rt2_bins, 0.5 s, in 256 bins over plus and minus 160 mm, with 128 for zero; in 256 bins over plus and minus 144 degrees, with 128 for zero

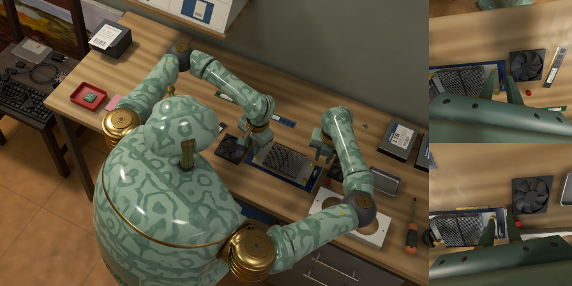R 595 -116 73, 0 0 -100, 46 -89 0, 24. L 455 64 80, -1 0 -100, 1 100 0, 25. Base. Camera -265 -467 1419, 40 39 -83, 73 -69 2

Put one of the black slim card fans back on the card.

0 163 90 126 128 128 169 198 117 174 125 129 128 181 198 128 128 128
